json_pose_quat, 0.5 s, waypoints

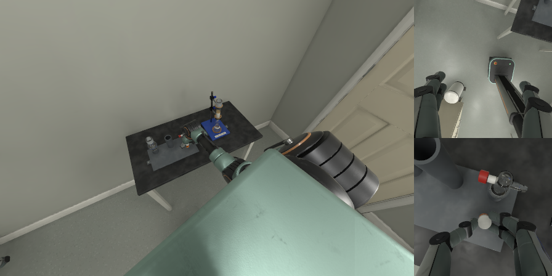R 590 -267 54, 34 4 -94, 14 -99 1, 15, tips 0 -16 144, 12 17 146, -12 16 146. L 314 327 484, 0 0 -100, 0 -100 0, 126, tips 0 75 145, 12 -74 147, -12 -74 147. Base. Camera 111 -46 799, 47 -38 -80, -63 -78 0
{"right": {"position": [0.590, -0.267, 0.054], "rotation": [0.010, -0.982, -0.072, -0.176], "gripper": 0.015, "thumb": [0.000, -0.016, 0.144], "index": [0.012, 0.017, 0.146], "middle": [-0.012, 0.016, 0.146]}, "left": {"position": [0.314, 0.327, 0.484], "rotation": [0.000, 1.000, 0.000, -0.001], "gripper": 0.126, "thumb": [0.000, 0.075, 0.145], "index": [0.012, -0.074, 0.147], "middle": [-0.012, -0.074, 0.147]}, "base": [0.000, 0.000, 0.000]}

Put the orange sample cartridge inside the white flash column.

{"right": {"position": [0.588, -0.298, 0.143], "gripper": 0.001, "thumb": [0.000, -0.011, 0.142], "index": [0.012, 0.013, 0.145], "middle": [-0.012, 0.012, 0.145]}}
